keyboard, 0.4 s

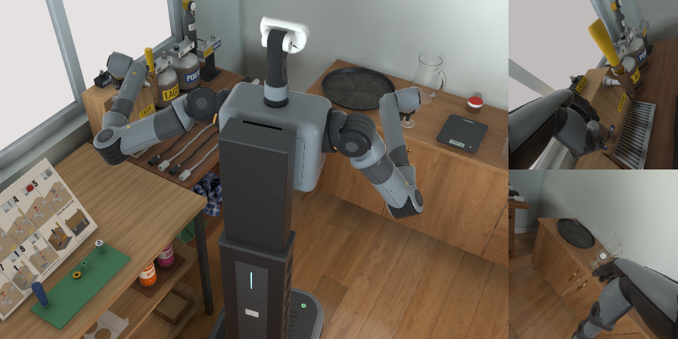R 509 1184 1490, 0 100 0, 32 0 95, 96, tips 17 -13 122, 29 106 123, 6 107 125, -18 107 121. L -482 1122 1609, 0 100 -1, 39 -1 -92, 24, tips 18 -25 124, 25 -64 125, 6 -66 124, -13 -40 59. Base. Camera 1395, 0 68 73, 100 1 0

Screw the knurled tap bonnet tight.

L> s1 e44 x15 thumb -1 -1 -1 ring 0 -1 -1
